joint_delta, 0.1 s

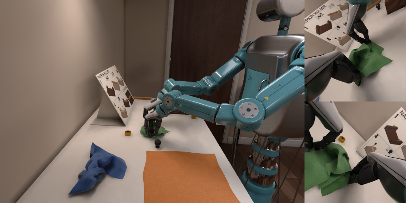R joints 48 3 -41 67 7 -69 37, 610 -64 17, -1 0 -100, 100 3 -1, 0, tips 14 38 125, 20 52 126, 3 53 126. L joints 52 14 -47 67 43 -58 -5, 597 73 19, -1 1 -100, -78 62 1, 0, tips 13 -37 125, 18 -51 125, 4 -53 126. Torso joints 346. Base. Camera 605 895 436, 0 -95 -30, -100 -2 4

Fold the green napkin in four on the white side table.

R502512506553514457486500t503521492i499488495m501493496 L510515506537519466494500t503478492i501514494m500507497 B500500500
